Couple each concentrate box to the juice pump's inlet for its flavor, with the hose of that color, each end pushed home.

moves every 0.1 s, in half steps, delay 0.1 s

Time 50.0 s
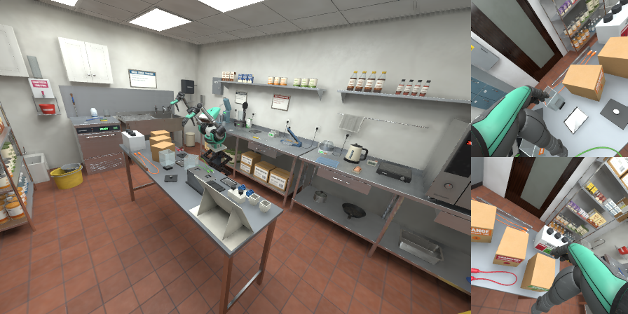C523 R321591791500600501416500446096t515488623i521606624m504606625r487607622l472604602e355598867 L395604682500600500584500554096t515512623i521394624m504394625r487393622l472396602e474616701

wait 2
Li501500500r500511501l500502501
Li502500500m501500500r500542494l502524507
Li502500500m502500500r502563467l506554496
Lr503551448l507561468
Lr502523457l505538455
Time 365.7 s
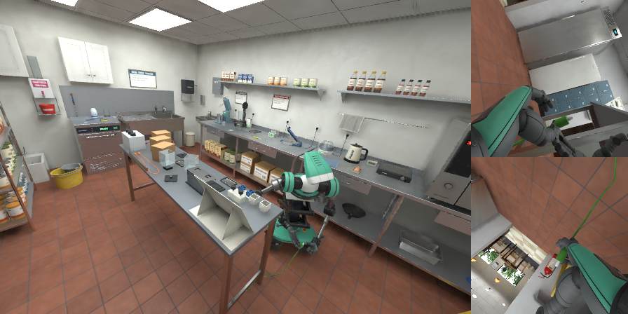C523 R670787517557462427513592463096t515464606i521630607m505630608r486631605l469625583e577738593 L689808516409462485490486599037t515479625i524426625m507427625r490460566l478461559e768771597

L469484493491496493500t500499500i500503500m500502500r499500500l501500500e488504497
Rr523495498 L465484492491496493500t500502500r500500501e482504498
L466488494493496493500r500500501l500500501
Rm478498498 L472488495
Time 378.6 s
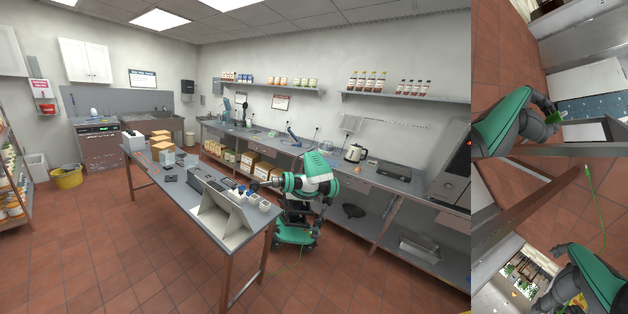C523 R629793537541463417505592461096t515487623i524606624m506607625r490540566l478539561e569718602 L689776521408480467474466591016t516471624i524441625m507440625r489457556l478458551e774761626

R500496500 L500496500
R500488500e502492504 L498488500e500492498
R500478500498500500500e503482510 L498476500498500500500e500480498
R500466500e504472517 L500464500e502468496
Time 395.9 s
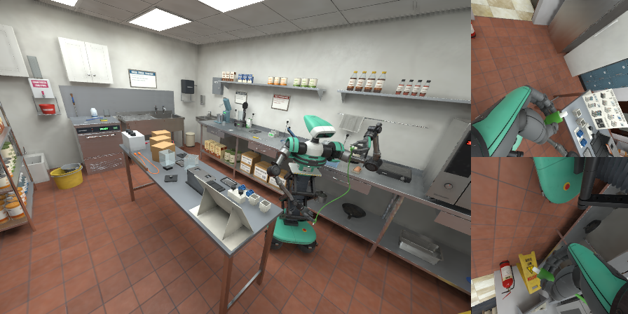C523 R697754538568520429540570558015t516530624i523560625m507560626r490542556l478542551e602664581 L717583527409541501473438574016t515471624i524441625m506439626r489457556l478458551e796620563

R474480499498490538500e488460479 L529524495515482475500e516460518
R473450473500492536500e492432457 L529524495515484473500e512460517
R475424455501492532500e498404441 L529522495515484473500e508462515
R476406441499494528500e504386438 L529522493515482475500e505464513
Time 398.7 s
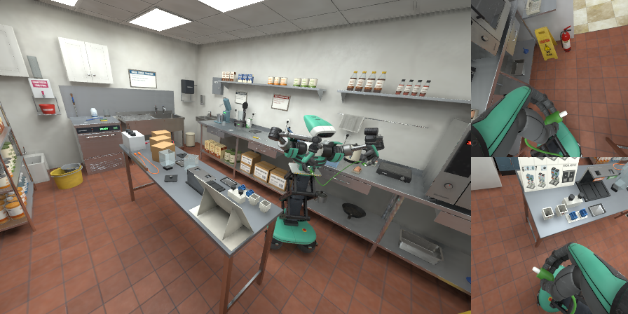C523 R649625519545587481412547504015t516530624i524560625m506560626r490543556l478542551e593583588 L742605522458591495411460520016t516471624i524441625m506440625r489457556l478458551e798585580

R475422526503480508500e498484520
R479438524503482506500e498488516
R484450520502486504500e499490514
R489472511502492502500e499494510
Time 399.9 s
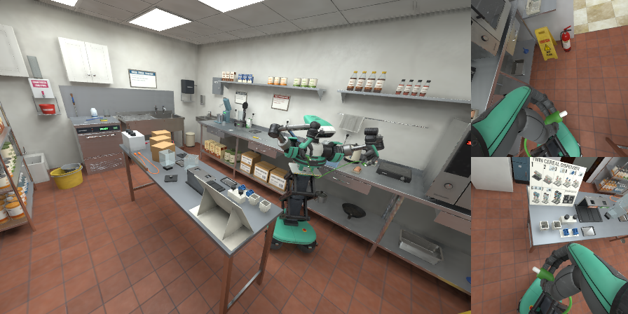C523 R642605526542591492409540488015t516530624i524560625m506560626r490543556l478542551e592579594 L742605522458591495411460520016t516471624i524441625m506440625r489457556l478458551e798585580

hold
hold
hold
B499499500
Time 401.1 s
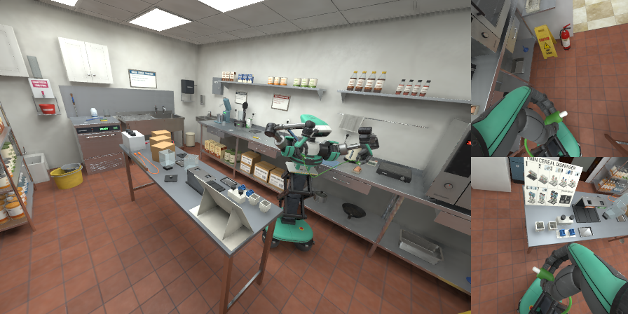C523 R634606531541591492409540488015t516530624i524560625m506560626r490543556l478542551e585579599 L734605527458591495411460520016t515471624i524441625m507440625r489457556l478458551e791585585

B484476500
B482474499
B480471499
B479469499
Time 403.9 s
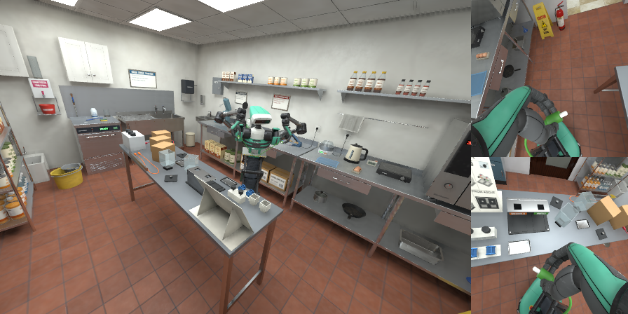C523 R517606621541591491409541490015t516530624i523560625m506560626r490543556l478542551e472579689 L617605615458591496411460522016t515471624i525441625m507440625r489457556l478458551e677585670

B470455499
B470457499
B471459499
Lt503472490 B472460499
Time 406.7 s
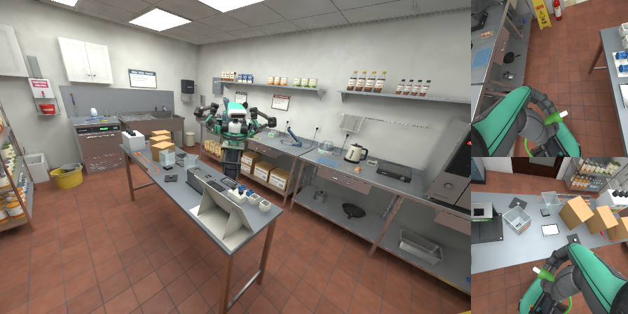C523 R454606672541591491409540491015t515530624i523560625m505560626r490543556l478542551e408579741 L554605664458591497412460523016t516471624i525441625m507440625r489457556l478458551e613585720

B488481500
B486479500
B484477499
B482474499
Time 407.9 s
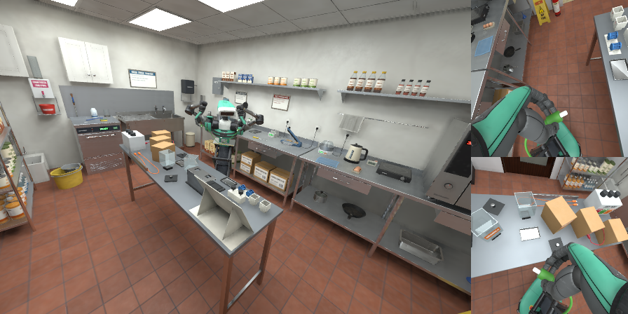C523 R421606699541591490409540492015t514530624i523560625m505560626r490543556l478542551e376579767 L521605691458591497412460524016t516471624i525441625m507440625r489457556l478458551e581585745

B471457498
B470456498
B469455498
B469454499
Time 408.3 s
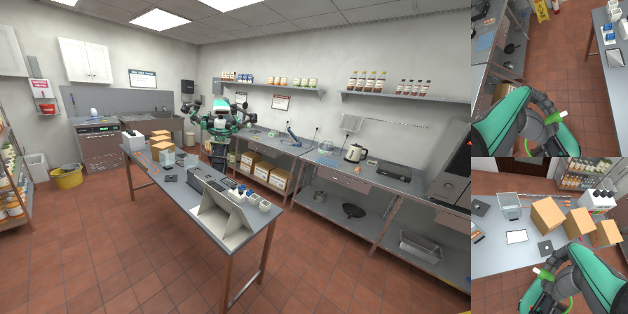C523 R404606713541591490409540492015t514530624i523560625m505560626r490543556l478542551e359579781 L503605704458591497412460524016t516471624i525441625m507440625r489457556l478458551e564585758

B468453499
B468452499
B467452498
B467451498
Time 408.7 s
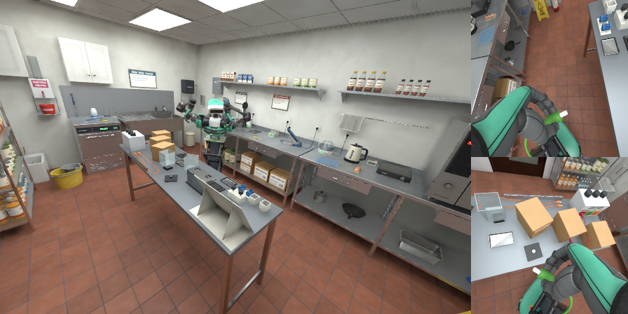C523 R385606728541591490409540493015t514530624i523560625m505560626r490543556l478542551e341579796 L485605719458591497412460525016t516471624i525441625m507440625r489457556l478458551e546585772

B467451499
B467450499
B466451499
Rt502527490 B466451498
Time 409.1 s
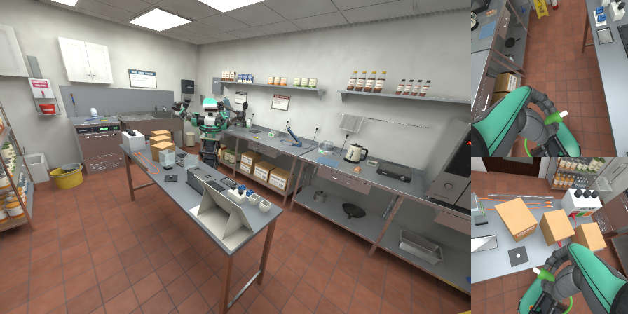C523 R366606744541591490409540493015t514530624i523560625m505560626r490543556l478542551e322579812 L465605734458591497412460525016t516471624i525441625m507440625r489457556l478458551e527585787

B467451498
B467451498
B467451499
B467452499
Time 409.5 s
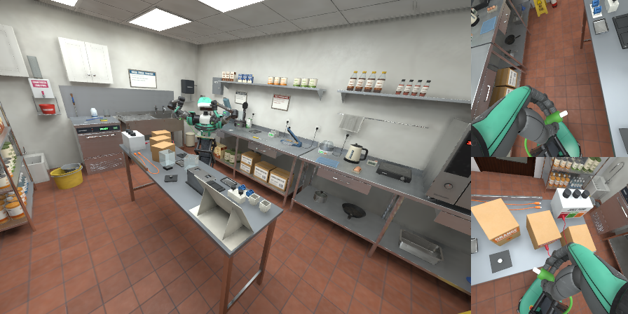C523 R347606760541591490409540493015t514530624i523560625m505560626r490543556l478542551e303579829 L446605750458591497412460525016t516471624i525441625m507440625r489457556l478458551e508585802

B468453499
B469454498
B470455498
B471457499
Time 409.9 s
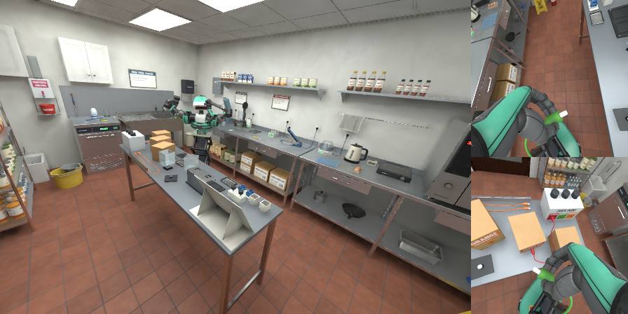C523 R328605775541591489409540494015t514530624i523560625m505560626r490543556l478542551e285579844 L428605765458591498412460526016t516471624i525441625m507440625r489457556l478458551e490585817

B471458499
B472459499
B473460499
B475462499
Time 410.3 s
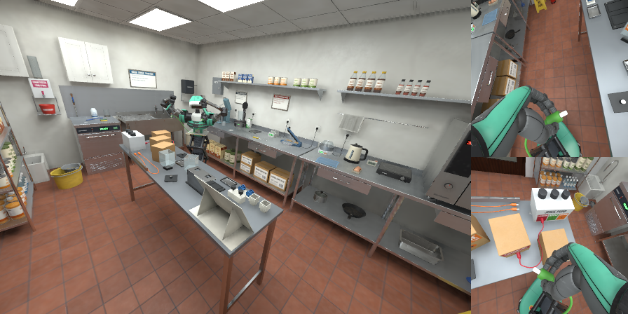C523 R312606789541591489409541494015t514530624i523560625m505560626r490543556l478542551e269579858 L412605778458591498412460526016t516471624i525441625m507440625r489457556l478458551e474585831

B476464499
B477466499
B478468499
B479470499
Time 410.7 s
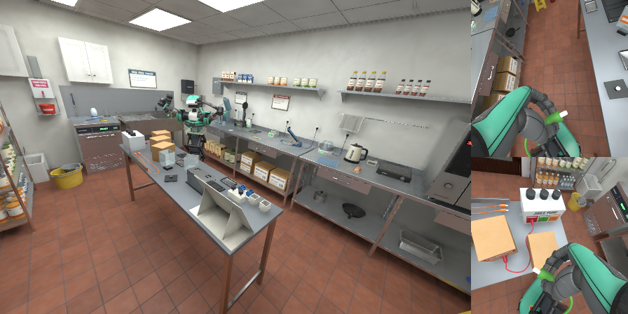C523 R298606801541591489409541494015t514530624i523560625m505560626r490543556l478542551e255579870 L398605790458591498412460526016t516471624i525441625m507440625r489457556l478458551e460585842

B481473499
Rt503527490 B483475499
B485477499
B486479499
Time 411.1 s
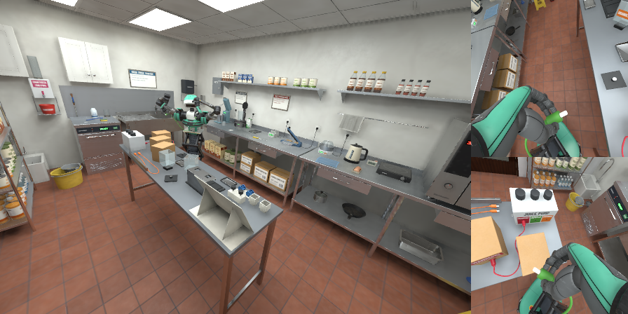C523 R288605810541591489409541495015t515530624i523560625m505560626r490543556l478542551e245579880 L387605799458591498412460527016t516471624i525441625m507440625r489457556l478458551e449585851

B487481499
B489484500
B491487500
B493489500
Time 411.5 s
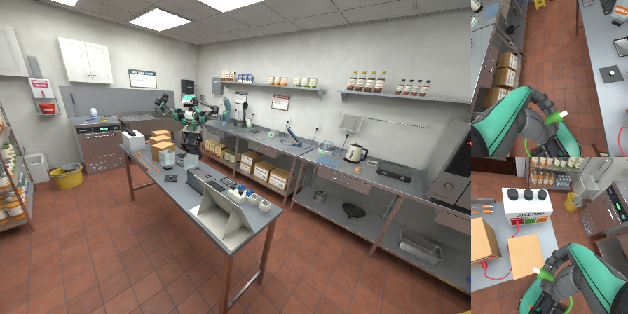C523 R281606816541591489409541495015t515530624i523560625m505560626r490543556l478542551e237579886 L380605805458591498412460527016t516471624i525441625m507440625r489457556l478458551e442585857

B494492499
B496494500
hold
hold
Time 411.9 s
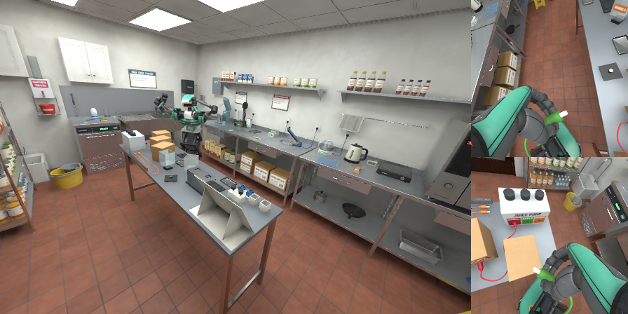C523 R278606818541591489409541495015t515530624i523560625m505560626r490543556l478542551e234579890 L377605807458591498412460527016t516471624i525441625m507440625r489457556l478458551e438585860

hold
hold
hold
hold
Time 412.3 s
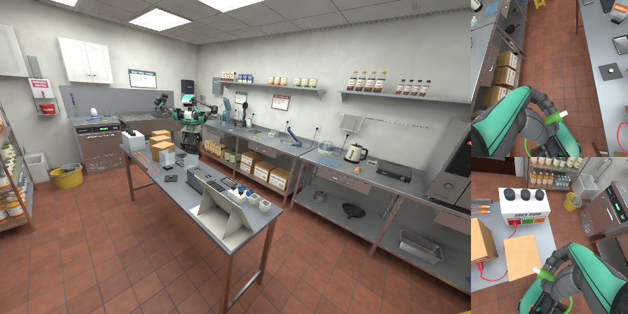C523 R279606818541591489409540495015t515530624i523560625m505560626r490543556l478542551e234579890 L378605807458591498412460527016t516471624i525441625m507440625r489457556l478458551e438585860

hold
B501499500
Lt504472489i497512496 B505490500
B511476500
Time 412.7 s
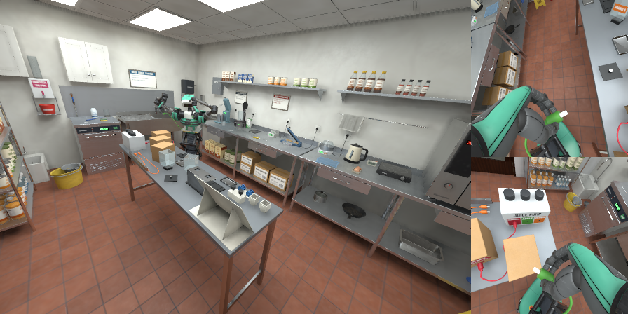C523 R278605818541591489409540495015t515530624i523560625m505560626r490543556l478542551e234579889 L378605807458591498412460527016t516471624i525441625m507440625r489457556l478458551e438585860

B516464500
B518460500
B515466500
B509481500
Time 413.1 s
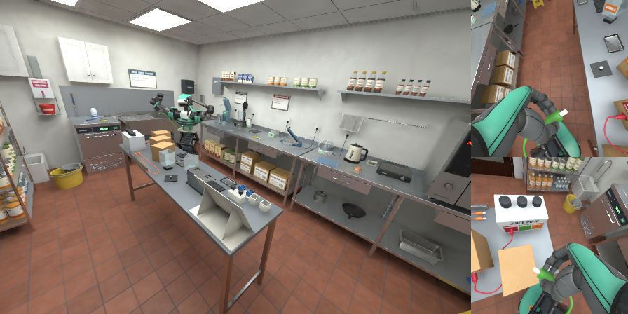C523 R262606813541591489409541495015t515530624i523560625m505560626r490543556l478542551e221579885 L362605802458591498412460527016t518470624i524440626m507440625r489457556l478458551e425585856

hold
hold
hold
hold
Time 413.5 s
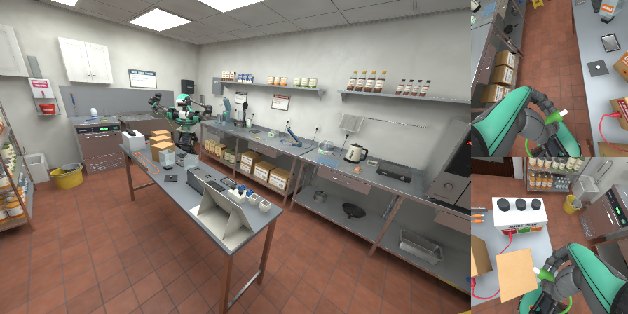C523 R262605813541591489409540495015t515530624i523560625m505560626r490543556l478542551e216579884 L361605801457590498413459526016t518470624i524440626m507440625r489457556l478458551e420585854

hold
Lt501473490i497514495
hold
hold
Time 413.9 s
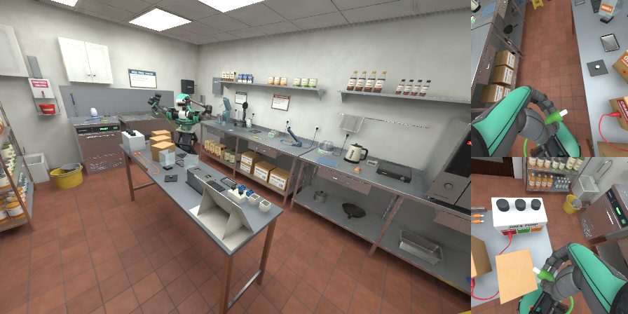C523 R259606812541590489409541495015t515530624i523560625m505560626r490543556l478542551e216579884 L358605801458591498412460527016t517470624i524440626m507440625r489457556l478458551e420585854

hold
hold
hold
hold
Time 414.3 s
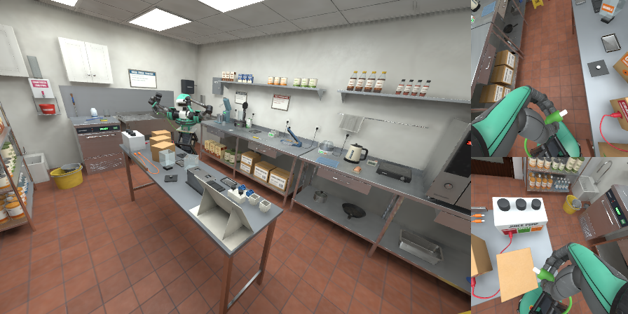C523 R261605812541591489409540495015t515530624i523560625m505560626r490543556l478542551e216579884 L360605801458591498412460527016t517470624i524440626m507440625r489457556l478458551e420585855

hold
hold
hold
hold
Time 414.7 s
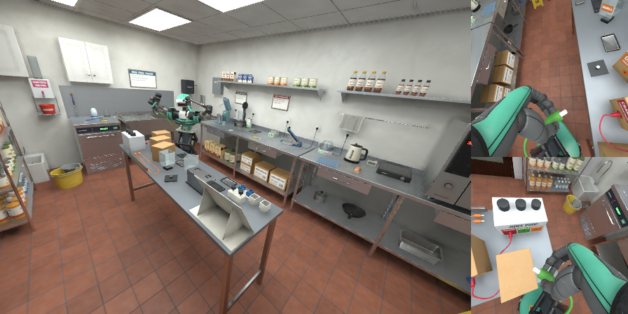C523 R261606812541591489409540495015t515530624i523560625m505560626r490543556l478542551e216579884 L360605801458591498412460527016t517470624i524440626m507440625r489457556l478458551e420585854

hold
hold
Lt500473490
hold
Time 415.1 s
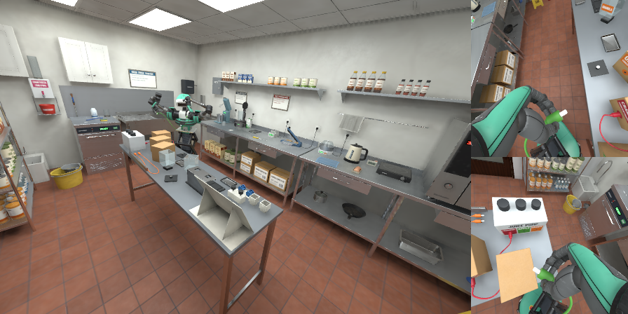C523 R260606812541591489409540495015t515530624i523560625m505560626r490543556l478542551e216579884 L360605801458591498412460527016t517470624i524440626m507440625r489457556l478458551e420585855

hold
hold
hold
hold
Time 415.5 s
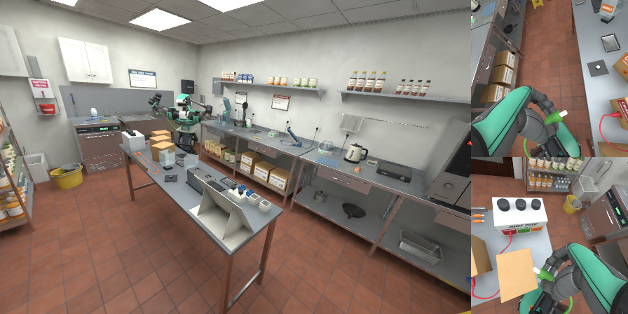C523 R261606812541591489409540495015t515530624i523560625m505560626r490543556l478542551e216579884 L360605801458591498412460527016t516471624i524440626m507440626r489457556l478458551e420585854

R491512491500502500500 L494502499
R482530482500506500500 L486506497502500504500e494492501
R469552469500510500500 L477510494503498506500e490486503
R460566458500512500500 L469512491503498508500e486482503
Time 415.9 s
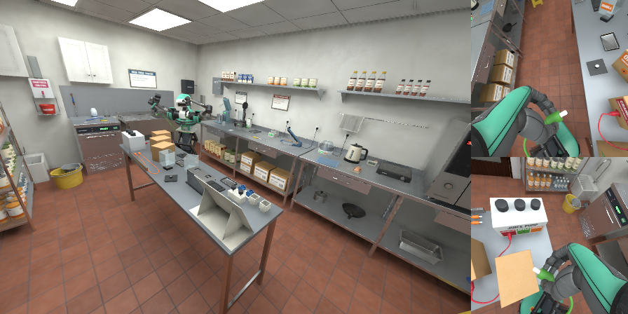C523 R258610810540591488409540497015t515530624i523560625m505560626r490543556l478542551e215580883 L358606801456590499413458526016t516471624i524440626m507440626r489457556l478458551e420584854

R455576453500512500500 L459516488503498510500e482482498
R455578453500514500500 L453518485503498510500e479490490
R457580453500514500500 L451520485503496512500e478498484
R458582455500514500500 L451524487505496513500
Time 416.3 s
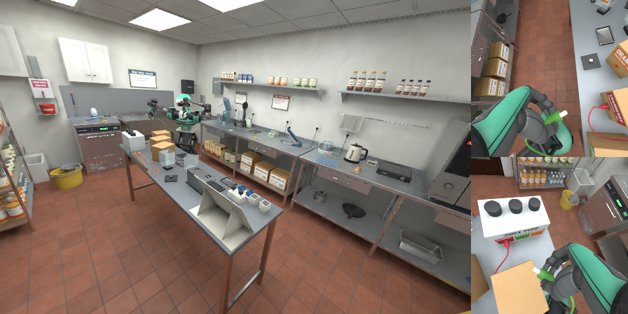C523 R249625800539591485409541506015t515530624i523560625m505560626r490543556l478542551e213586880 L349609798450587500416452524016t516471624i524440626m507440626r489457556l478458551e416581854

R460584456498514500500 L451524485505496515500
R460584458498516500500 L449522485503498514500
R462586462500514500500 L449522487503498514500
R464588464500514500500e504524476 L449520487503496512500
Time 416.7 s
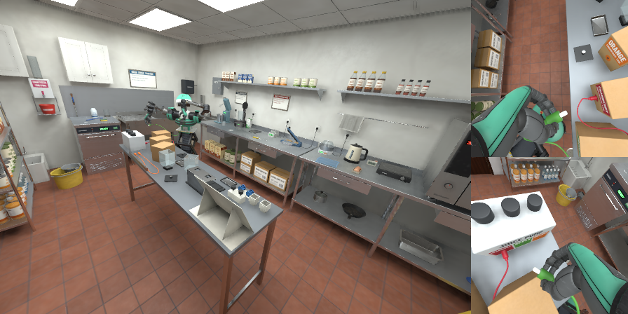C523 R241643791538590480410541515015t515530624i523560625m505560626r490543556l478542551e212592876 L338614795442582501420443521016t516471624i524441626m507439626r489457556l478458551e412582849

R469592469500514502500 L449522485503496512500
R476594475498514502500 L449522485503498512500
R488598485498514500500 L451522487503498514500e480506484
R495600493500514500500 L455520487503496514500e479504486
